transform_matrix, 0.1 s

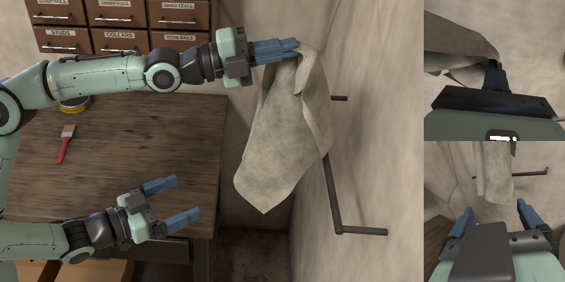R 401 268 1153, 82 57 0, 57 -82 0, 94. L 589 363 1451, 98 13 17, -18 0 98, 2. Camera 514 -284 1766, -7 77 -64, 100 9 0
right matrix: 0.000 0.573 0.819 0.401 -0.001 -0.819 0.573 0.268 1.000 -0.001 0.000 1.153; gripper: 0.094
left matrix: -0.131 -0.177 0.975 0.589 0.991 0.005 0.134 0.363 -0.029 0.984 0.174 1.451; gripper: 0.002

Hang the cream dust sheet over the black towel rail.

left matrix: -0.131 -0.178 0.975 0.589 0.991 0.004 0.134 0.363 -0.028 0.984 0.176 1.451; gripper: 0.000
